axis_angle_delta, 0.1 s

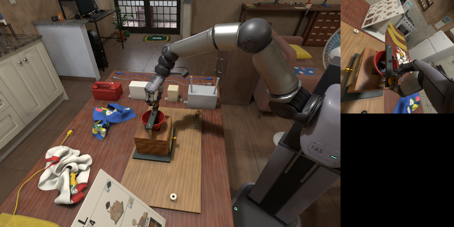R 336 -562 1061, 0 0 -100, 100 -4 0, 15, tips 8 25 104, 22 52 105, 6 54 104, -8 34 51. Base. Camera 713 -104 1501, -54 -54 -65, -70 72 -1

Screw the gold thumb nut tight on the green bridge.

position: 0.0 0.0 0.1; rotation: 0.00 0.00 -1.00 33.0; gripper: 0.2; thumb: 1.0 1.9 -0.6; index: -0.3 -0.7 -0.2; middle: -0.1 -0.8 -0.2; ring: 0.0 0.0 -0.2
base: 0.0 0.0 0.0
